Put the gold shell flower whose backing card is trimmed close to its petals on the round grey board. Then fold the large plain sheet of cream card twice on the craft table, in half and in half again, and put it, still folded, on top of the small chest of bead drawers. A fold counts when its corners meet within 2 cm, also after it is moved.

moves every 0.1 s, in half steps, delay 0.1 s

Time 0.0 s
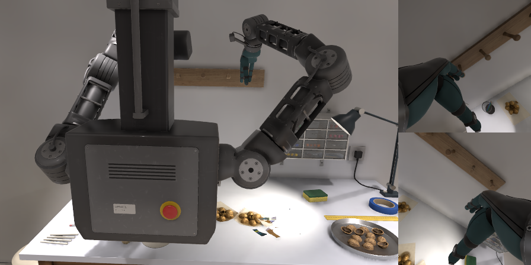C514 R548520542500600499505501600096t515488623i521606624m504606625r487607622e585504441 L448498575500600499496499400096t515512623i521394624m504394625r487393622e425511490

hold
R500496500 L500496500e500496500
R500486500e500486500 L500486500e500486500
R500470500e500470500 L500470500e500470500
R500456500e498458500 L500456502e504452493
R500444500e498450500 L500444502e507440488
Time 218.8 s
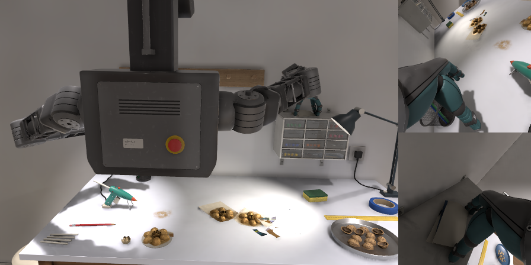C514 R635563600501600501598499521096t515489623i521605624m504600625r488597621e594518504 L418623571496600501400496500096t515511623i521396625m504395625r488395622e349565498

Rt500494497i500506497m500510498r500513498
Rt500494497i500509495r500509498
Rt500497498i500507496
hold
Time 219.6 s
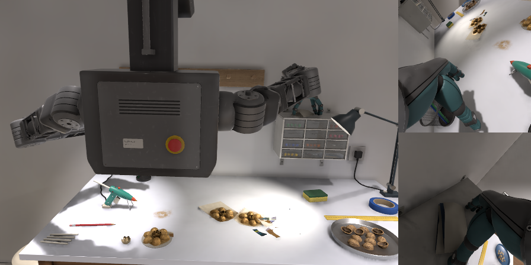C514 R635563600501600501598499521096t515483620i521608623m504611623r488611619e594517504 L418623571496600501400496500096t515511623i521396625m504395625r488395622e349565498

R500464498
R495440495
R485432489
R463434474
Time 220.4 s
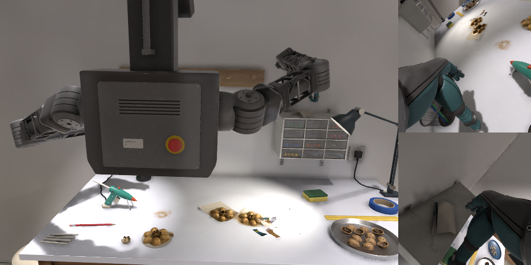C514 R623545592501600501598498521096t515482620i521608623m504611623r488611619e598511496 L418623571496600501400496500096t515511623i521396625m504395625r488395622e349565498

R430480451498500500500
R442484459
R455488468
R475492481
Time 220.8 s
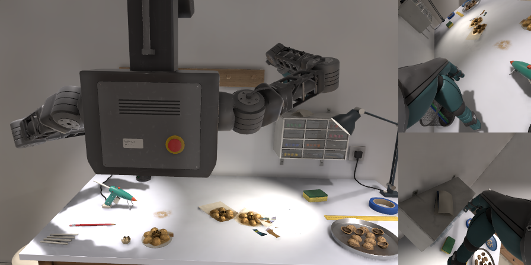C514 R610541583502600501598498521096t515482620i521608623m504611623r488611619e602509489 L418623571496600501400496500096t515511623i521396625m504395625r488395622e349565498

hold
hold
hold
hold
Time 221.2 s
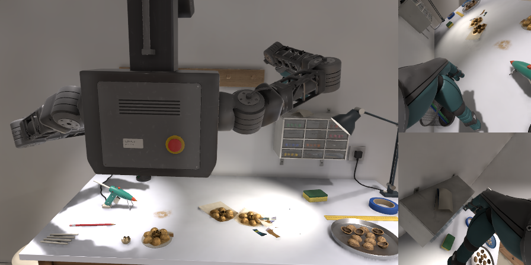C514 R608540582501600501598499521096t515482620i521608623m504611623r488611619e603509488 L418623571496600501400496500096t515511623i521396625m504395625r488395622e349565498

hold
hold
hold
hold
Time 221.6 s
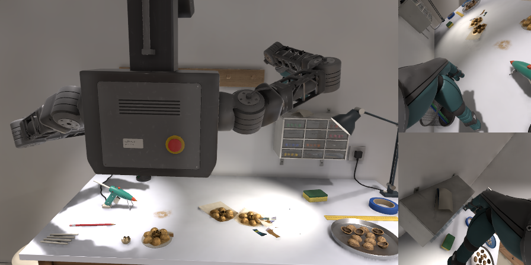C514 R608540582501600500598499521096t515482620i521608623m504611623r488611619e603509488 L418623571496600501400496500096t515511623i521396625m504395625r488395622e349565498

hold
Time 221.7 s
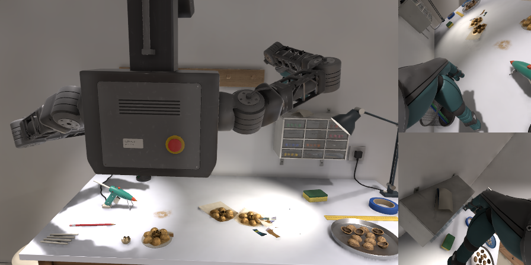C514 R608540582501600500598499521096t515482620i521608623m504611623r488611619e603509488 L418623571496600501400496500096t515511623i521396625m504395625r488395622e349565498

hold
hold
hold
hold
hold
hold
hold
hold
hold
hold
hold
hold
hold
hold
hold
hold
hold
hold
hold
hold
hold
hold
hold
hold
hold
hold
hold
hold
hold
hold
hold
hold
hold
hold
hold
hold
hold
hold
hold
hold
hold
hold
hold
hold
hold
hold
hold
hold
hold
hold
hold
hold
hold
Ri500503498
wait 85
Ri500502498
done
